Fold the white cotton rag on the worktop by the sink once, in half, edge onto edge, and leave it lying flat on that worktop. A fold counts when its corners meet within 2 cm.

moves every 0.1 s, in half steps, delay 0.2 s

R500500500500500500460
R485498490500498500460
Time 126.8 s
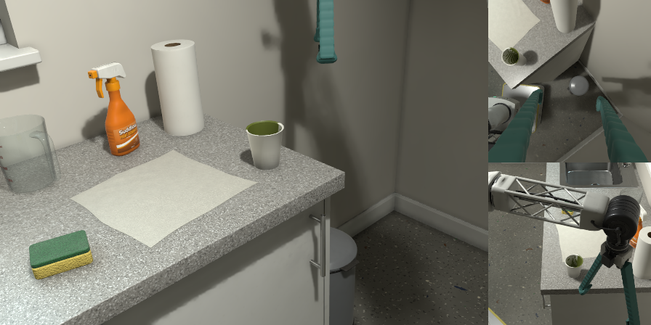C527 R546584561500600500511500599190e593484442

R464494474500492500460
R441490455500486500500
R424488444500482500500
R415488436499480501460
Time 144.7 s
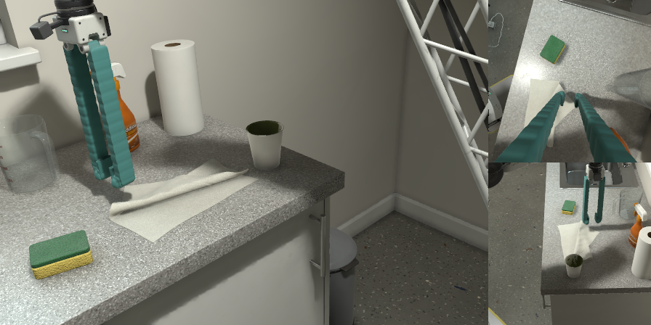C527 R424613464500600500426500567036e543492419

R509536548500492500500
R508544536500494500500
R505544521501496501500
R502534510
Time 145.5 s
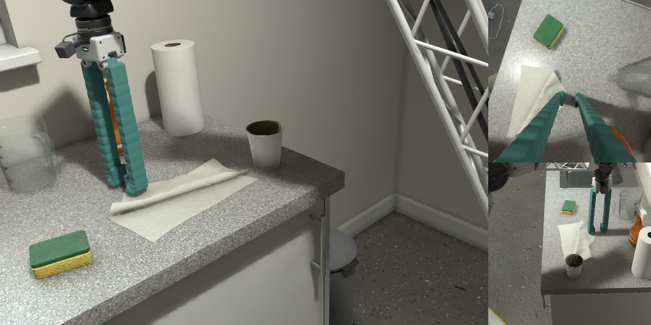C527 R426624475500600500422500563036e542494424

R500506500500500500493
hold
hold
hold
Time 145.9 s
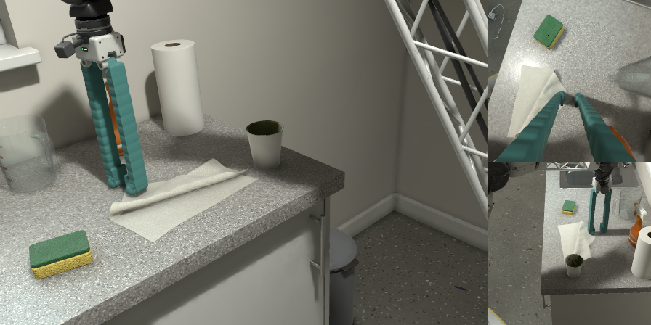C527 R426624475500600499422501563036e541494425

hold
hold
hold
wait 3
R501506499501500501493
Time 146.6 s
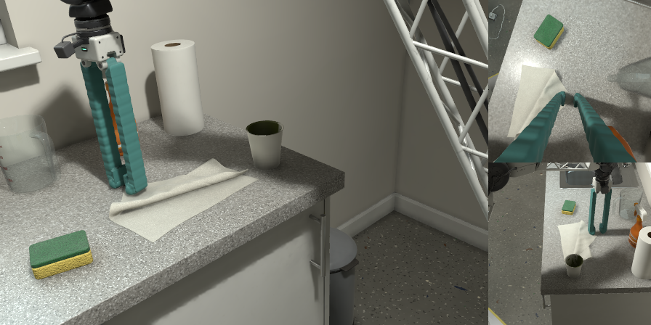C527 R426624475501600499422501563029e541494425

R503506497
R504506496501500501490
R504506496
R505506494501500501491
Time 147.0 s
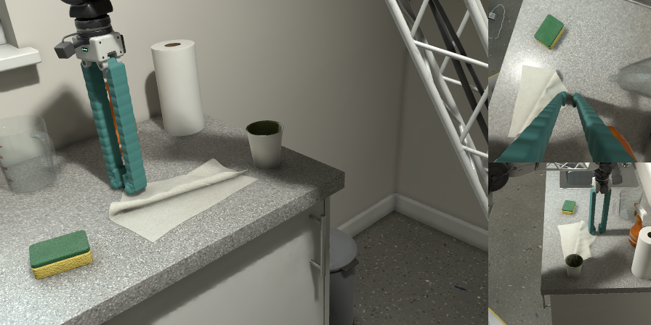C527 R426624474500600499422501563022e541494424

R507506495
R507506495501500501495
R508506494
R508504494
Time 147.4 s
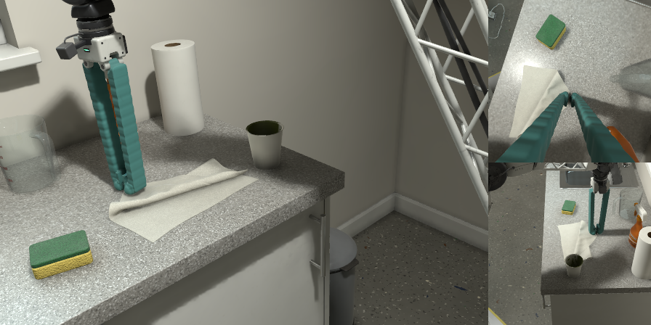C527 R428624473500600500422500563006e543493423

R508504494
hold
R503506497
hold
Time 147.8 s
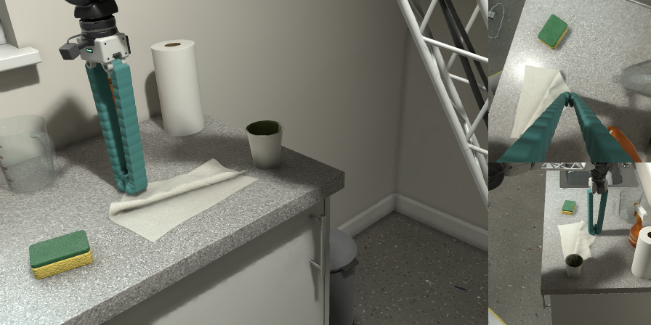C527 R429624472500600500422500563001e545492422

hold
hold
R504478493500510500500
R506452484500520500500
R515430468499528501500
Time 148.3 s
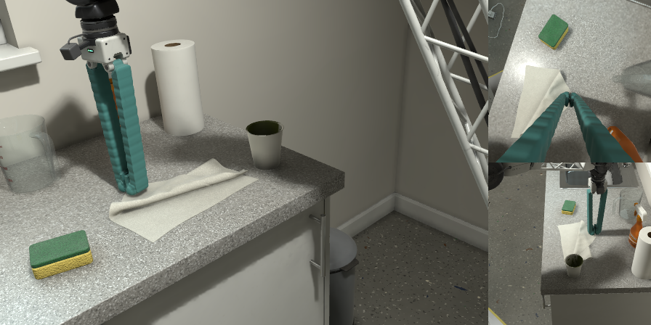C527 R430623472500600500424500565001e546491422

R520432453499534499500
R528440439499538499500
R529458432499538499495
R533470427499536499500
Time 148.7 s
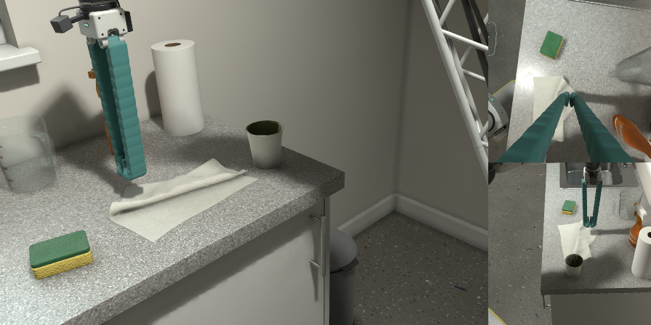C527 R433610464500600500438500579001e551489418

R531484426499536499500
R532500424499538499500
R532512424497538500500
R531530426497536500500
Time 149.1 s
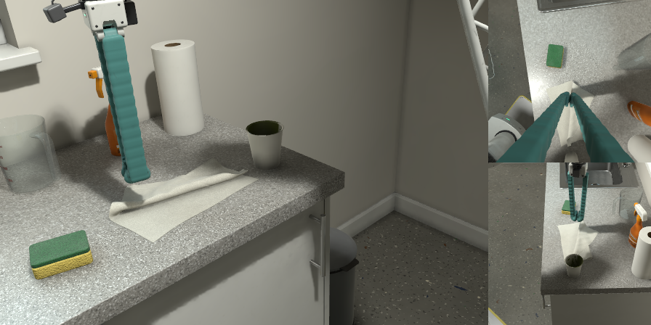C527 R440605447500600501465499594000e563484408

R530544433496536499500
R524556446496532499500
R516558466497524500500
R507546483497512500500
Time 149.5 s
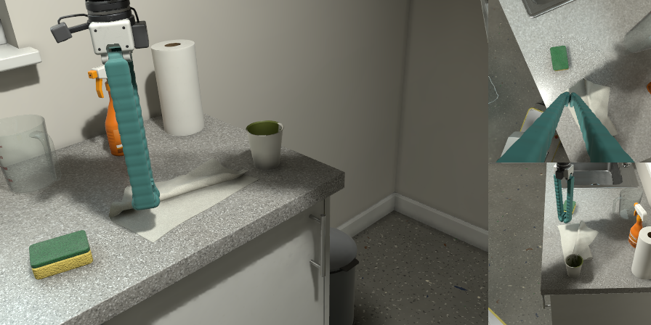C527 R446612434500600501488499599000e568482404

R502530494499504499524
R501516499
hold
hold
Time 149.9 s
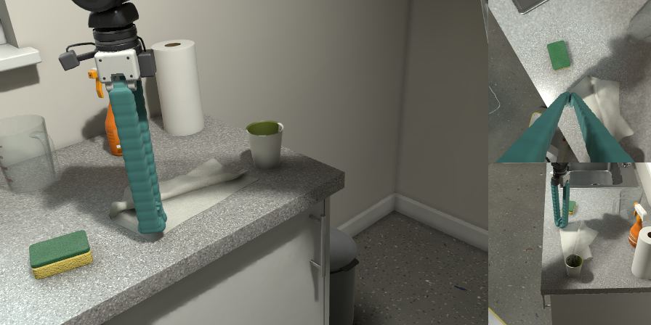C527 R447621431500600500496500600000e568482403

hold
hold
hold
hold
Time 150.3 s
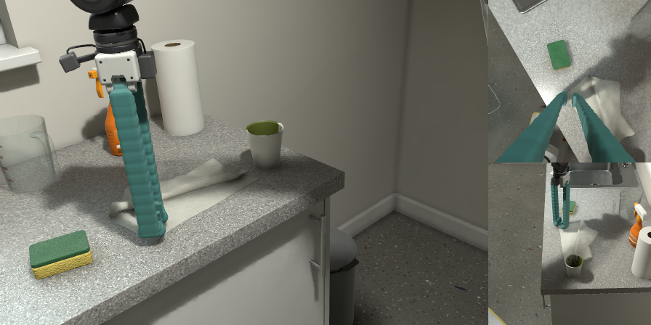C527 R447621430500600500496500600024e568482403

hold
R499504499
R500506494
R500506484
R501500477
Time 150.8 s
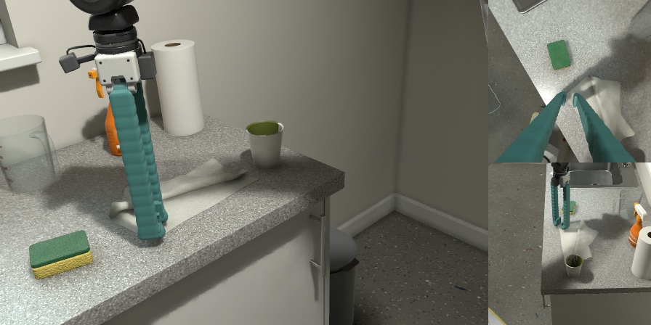C527 R447622430500600500496500600024e568482403

R500496473
R501492472
R501496474
R501500477
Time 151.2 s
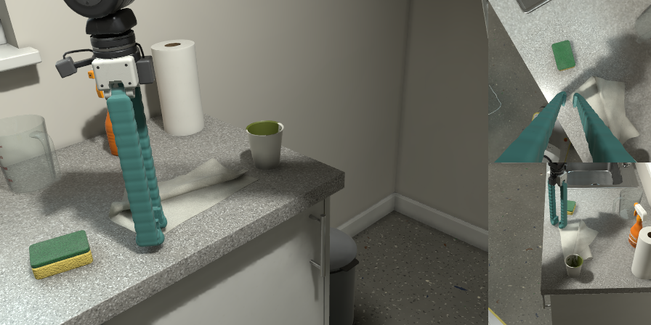C527 R447622425500600500496500600024e569481402

R500506479
R500508482
R501508487
R502506491
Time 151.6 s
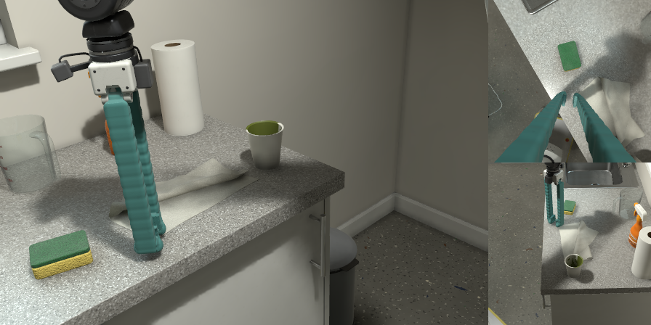C527 R448622420500600500496500600024e569481400

R501504496
hold
hold
R501500499
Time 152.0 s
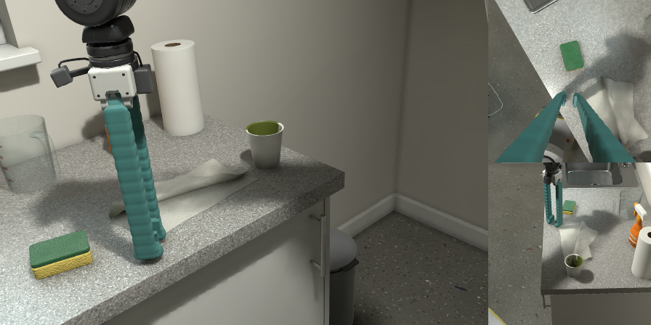C527 R448623419500600500496500600024e569481400

hold
R500500500
hold
R500486500500496500503
R500462500500488500503
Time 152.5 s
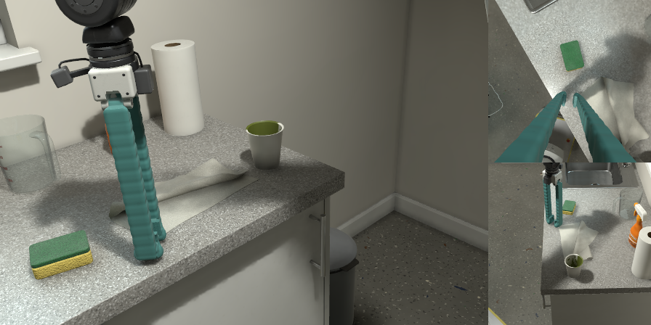C527 R448624419500600500496500600024e569481400

R499444504499482501505
R495440512500478500500
R487452526500474500509
R477472544500472500500
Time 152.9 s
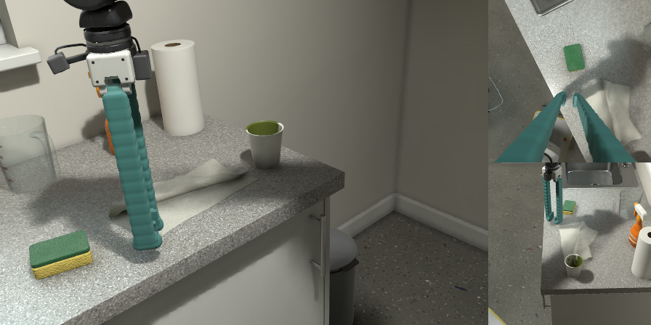C527 R448615420499600500487500599025e572481400

R471490560500470500506
R466500566501466499500
R465500570501464499500
R463502572501466501500
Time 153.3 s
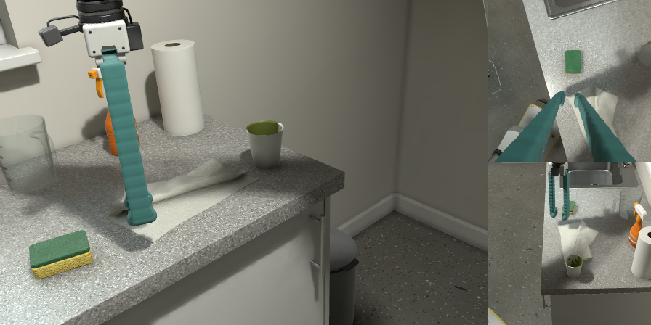C527 R443610429500600499466501594036e565482404

R465502573501466501500
R463504574503466503500
R459508579504466501500
R458508583504466501500
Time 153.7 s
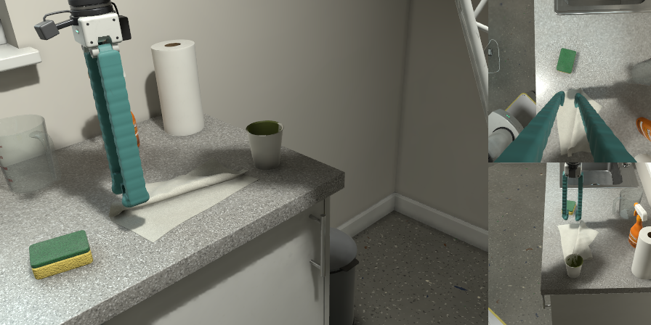C527 R435610445500600498443502582036e555486411

R461514577503474500500
R470512564501488501500
R478508542
R491502519
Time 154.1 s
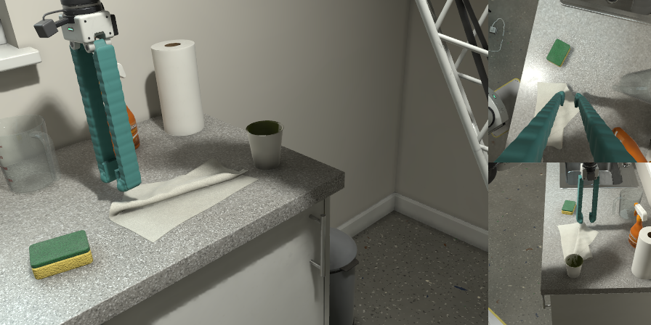C527 R427612459501600499428501569036e547490417

hold
hold
hold
R504504520501496501500
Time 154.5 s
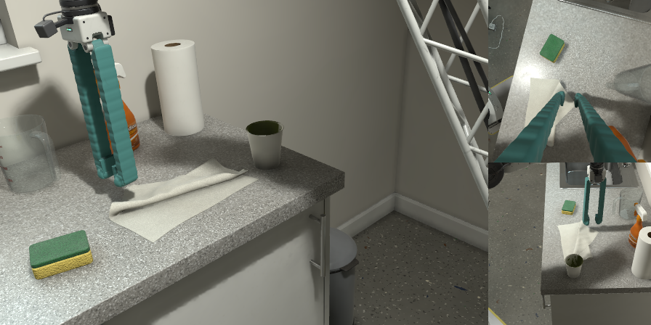C527 R425613465500600499427501568036e544492420

R509512538500492500500
R510528543500492500500
R508542536501492499500
R505544521503494500500
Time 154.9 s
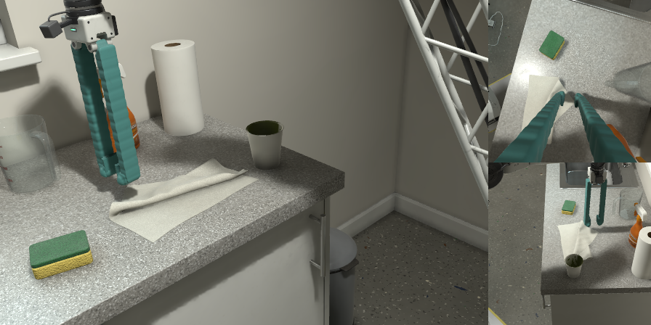C527 R426615470500600499425500566036e544492422

R503540511
R502524504501498501500
R499512501
hold
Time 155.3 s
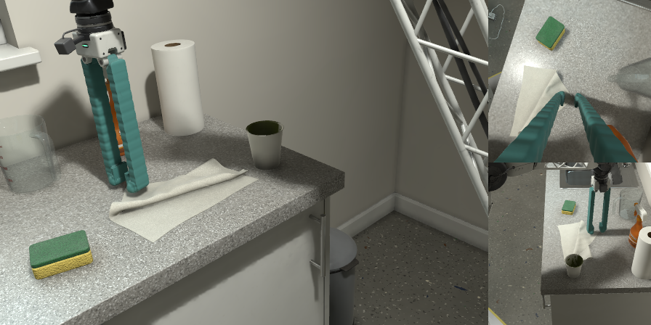C527 R427624474500600500422500563036e543493424

hold
R501506499500500500494
hold
hold
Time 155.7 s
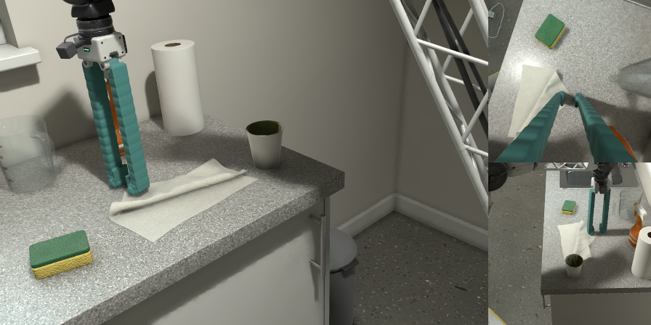C527 R427624474500600500422500562035e542493424

hold
R500506500501500501492
R501506499
R504506496501500501489
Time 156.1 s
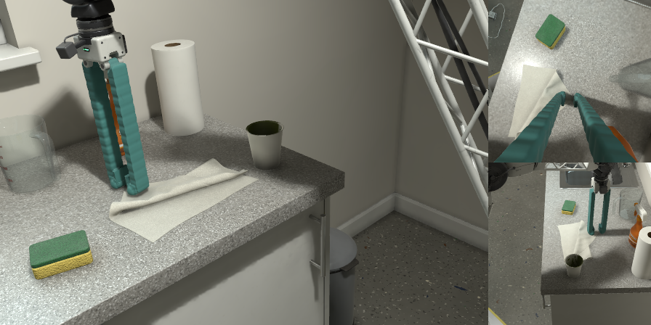C527 R427624474500600500422500562028e542493424

R507506495
R507506495500500500491
R507506495
R507504495500500500495
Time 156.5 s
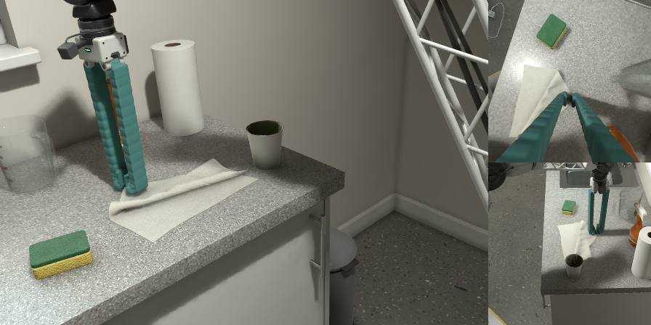C527 R428624473500600500422500562012e543493423

R508504494
R508504494
R507504493
R505504494
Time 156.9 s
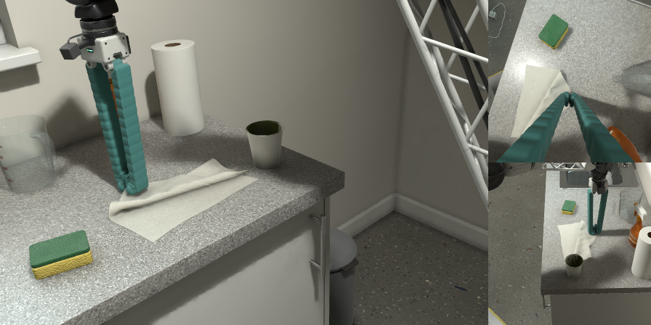C527 R429624472500600500422500562002e545492423

R504504496
hold
hold
hold
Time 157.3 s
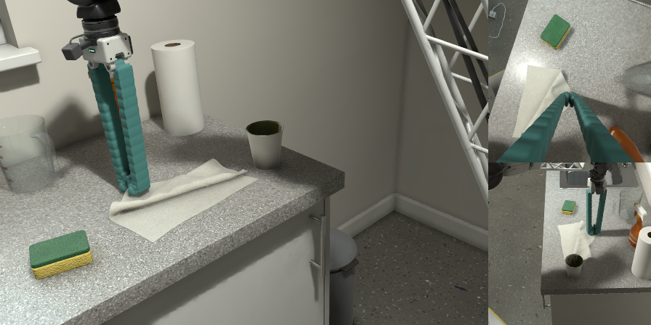C527 R430624471500600500422500562002e546491422

R502480494500510500500
R506456487500520500500
R513440474501528501500
R515442462500534500500
R521448449500536500500
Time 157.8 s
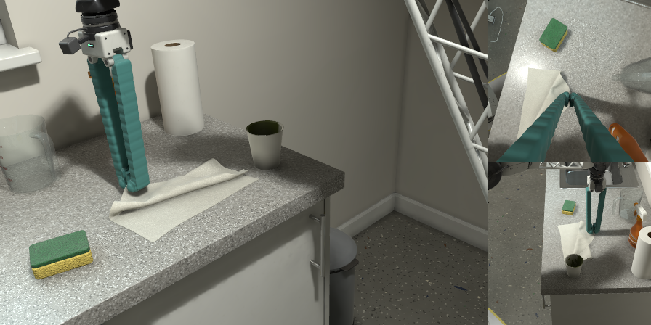C527 R431620470500600500426500568002e547491421

R522460445499534499500
R525468442499530499500
R521482449499524499500
R515490468499514499500
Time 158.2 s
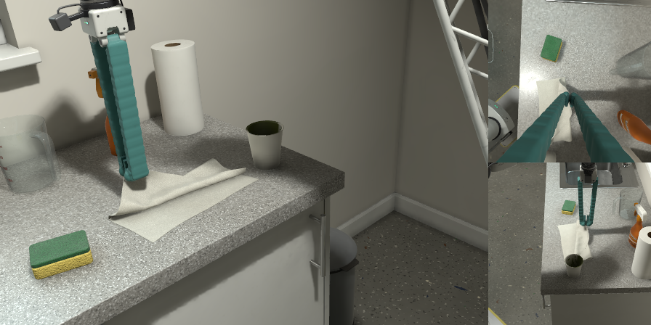C527 R436608459499600501448499585002e557486413

hold
hold
hold
R500500500
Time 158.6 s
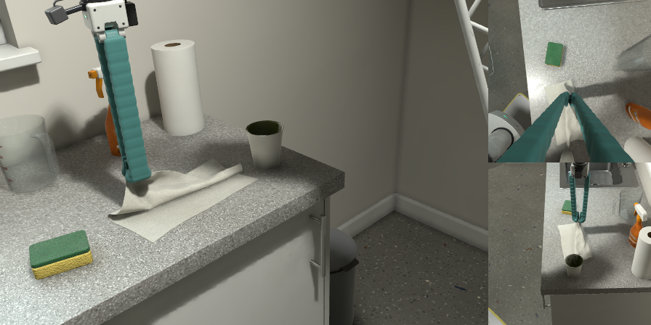C527 R438606453500600501455499589002e559485411

hold
hold
R510500477500510500500
R520500453500520500500
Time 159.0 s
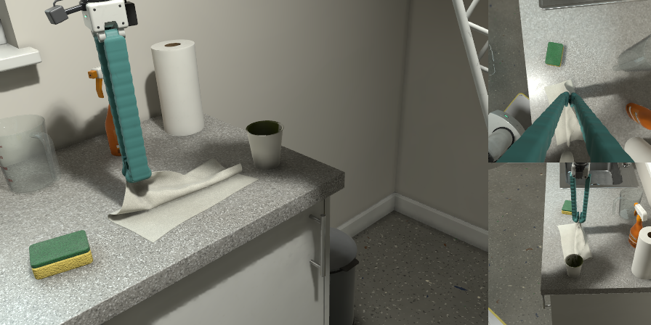C527 R438606453500600500455500589002e559485412

R526504438500528503500
R528516439499534501500
R525530439497536500500
R521542446499534499500
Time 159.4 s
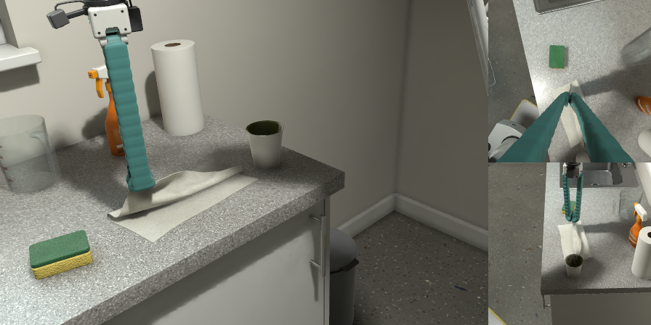C527 R443608442499600501473499596002e566482406

R516548458499530499500
R513550474497524500500
R508542485497514500500
R504528493497504500522
